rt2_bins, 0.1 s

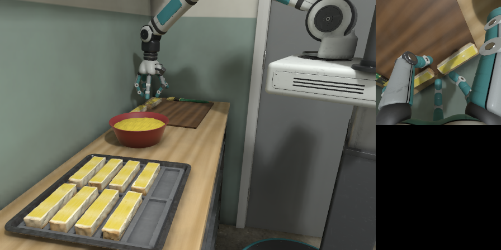R 736 -23 917, 4 1 -100, 96 27 4, 50, tips 0 -33 146, 112 -36 129, 19 27 147, -20 27 146, -113 -37 128. Base. Camera -24 902 1205, 49 -80 -34, -85 -52 2

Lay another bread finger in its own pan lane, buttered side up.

0 139 112 128 128 128 128 175 128 128 128 128 128 128 128 128 128 128 128 128 128 128 128 128 128 128
